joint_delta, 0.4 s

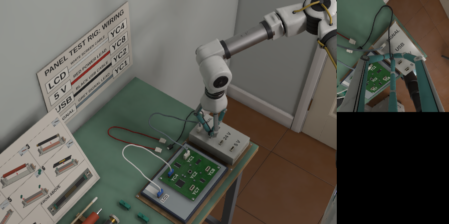R joints 106 54 -117 104 -87 76 41, 478 -241 87, -1 -5 -100, -99 -11 1, 8, tips 0 -11 200, 7 4 200, -10 6 200. Torso joints 391. Base. Camera 142 731 1437, 29 -56 -78, -89 -46 0

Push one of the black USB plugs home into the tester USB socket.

R500500500500500500500492t500508496i498499500m502495498 B500500500
